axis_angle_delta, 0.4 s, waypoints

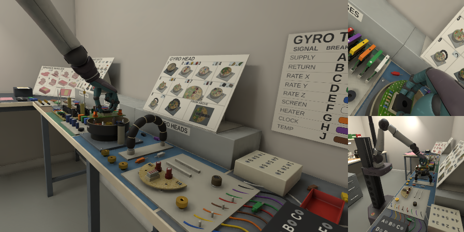R 556 158 916, 0 0 -100, 100 -7 0, 26, tips 13 26 124, 24 66 125, 6 67 125, -11 43 56, -22 42 51. Base. Camera 165 -587 1081, 72 66 -21, 68 -73 7

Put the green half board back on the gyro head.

position: -0.1 0.1 -0.2; rotation: -0.03 0.02 -1.00 2.6; gripper: 1.1; thumb: 0.3 1.1 -0.2; index: -0.1 -0.6 -0.2; middle: 0.0 -0.4 -0.1; ring: 0.0 0.0 0.0; little: 0.0 0.0 0.0
base: 0.0 0.0 0.0
